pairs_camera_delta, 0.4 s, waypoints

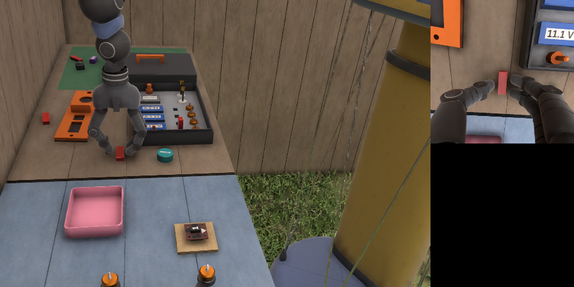R -244 5 1074, -7 85 52, 98 -3 18, 30, tips 0 -27 177, 15 26 178, -15 25 179. Base. Camera 1412, 7 -85 -52

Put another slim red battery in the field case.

position x=+0 y=+8 z=+5 grip=+1 thumb thumb_x=+0 thumb_y=+0 thumb_z=+0 index index_x=+0 index_y=+0 index_z=+0 middle middle_x=+0 middle_y=+0 middle_z=+0 | base forward=+0 left=+0 turn_left=+0.0
